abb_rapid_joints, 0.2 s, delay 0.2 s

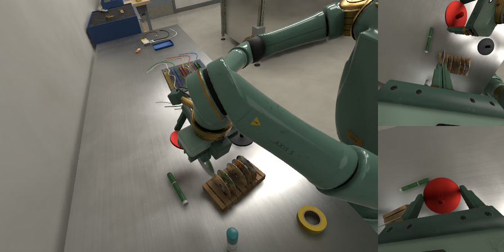R joints 81 22 -70 80 71 -87 69, 679 -100 102, 58 9 -81, 19 -98 3, 89. L joints 86 5 -39 58 107 -136 23, 634 68 202, 11 -25 -96, -92 -39 -1, 0. Torso joints 292. Camera 663 347 560, -2 -73 -68, -98 16 -14
T_ROB_R: MoveAbsJ [80.7,21.7,-70.0,79.6,70.7,-87.1,68.8], vmax, fine, tool0;
T_ROB_R: g_MoveTo 88.9;
T_ROB_L: MoveAbsJ [85.9,4.8,-39.0,58.4,106.7,-136.3,22.6], vmax, fine, tool0;
T_ROB_L: g_MoveTo 0.3;
Set_torso [292.0];

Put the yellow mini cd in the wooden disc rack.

T_ROB_R: MoveAbsJ [83.6,13.7,-68.4,57.5,86.8,-95.4,60.3], vmax, fine, tool0;
T_ROB_R: g_MoveTo 79.0;
T_ROB_L: MoveAbsJ [81.3,6.5,-38.9,59.2,100.5,-131.8,18.5], vmax, fine, tool0;
T_ROB_L: g_MoveTo 0.0;
